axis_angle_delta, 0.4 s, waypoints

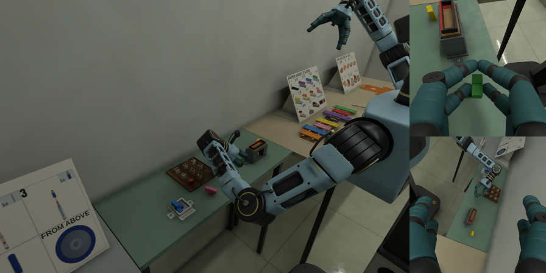R 416 -175 563, -8 76 -64, 81 43 41, 112, tips 19 -66 131, 19 66 131, -19 66 131, -19 -66 131. L 472 158 91, -7 -78 -62, -100 9 -1, 0, tips 19 6 130, 19 -7 131, -19 -15 131, -19 13 131. Base. Camera -94 798 688, 68 -53 -51, -60 -80 2

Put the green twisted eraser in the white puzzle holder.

right position: 0.0 0.0 0.0; rotation: -0.09 -0.99 -0.09 0.1
left position: 2.6 5.0 2.0; rotation: 0.01 0.01 1.00 26.1; thumb: 0.0 -0.3 -0.1; index: 0.0 0.3 -0.2; middle: 0.0 0.6 -0.2; ring: 0.0 -0.6 -0.2
base: 0.0 0.0 0.0
